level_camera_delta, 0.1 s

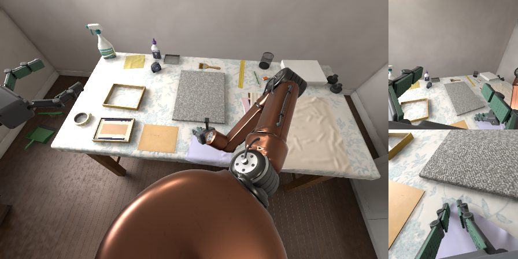R 15 892 511, -33 73 60, 88 0 47, 20. L -379 339 381, 47 14 87, 86 13 -49, 138. Camera 916, 0 86 50, 100 0 0

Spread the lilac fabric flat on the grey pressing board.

R501504501500500500501 L500500500
